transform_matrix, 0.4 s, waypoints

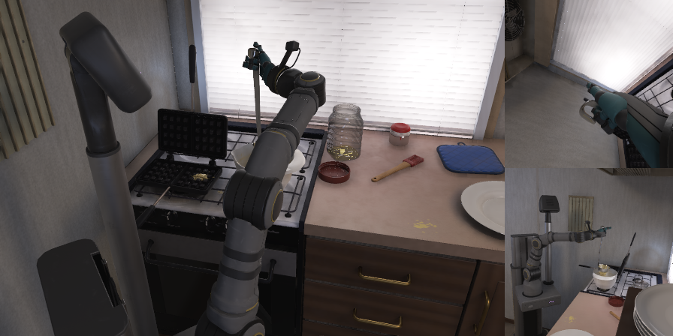R 317 423 391, -71 65 26, 58 76 -30, 0, tips 54 81 67, 19 39 47, 4 39 46. Camera -168 -510 730, 42 74 -52, 86 -50 -3
matrix: 0.395 0.577 -0.715 0.317 0.063 0.759 0.648 0.423 0.917 -0.300 0.264 0.391; gripper: 0.000; thumb: 0.054 0.081 0.067; index: 0.019 0.039 0.047; middle: 0.004 0.039 0.046

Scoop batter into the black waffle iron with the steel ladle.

matrix: 0.392 0.580 -0.714 0.317 0.058 0.759 0.649 0.422 0.918 -0.296 0.264 0.406; thumb: 0.054 0.080 0.067; index: 0.020 0.041 0.046; middle: 0.004 0.042 0.044
